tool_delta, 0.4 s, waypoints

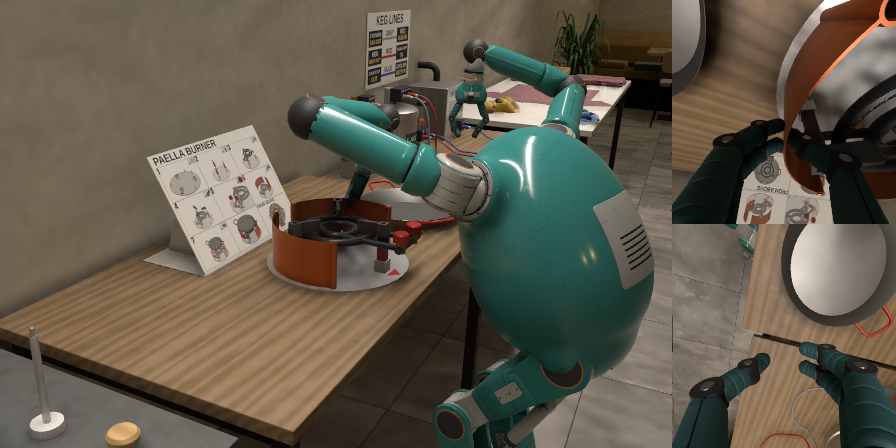R 396 422 1957, -3 100 0, -99 -3 16, 31, tips 0 -24 145, 12 24 146, -12 24 146. L 46 542 1646, -35 94 5, -16 -1 -99, 0, tips 0 10 145, 12 -7 146, -12 -7 146. Base. Camera 650, 0 34 94, 100 -1 0

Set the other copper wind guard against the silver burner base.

R496565518500501445470t500512496i500489497m500490498 L497501484499500500523t500510500i500488500m500488501 B500500500
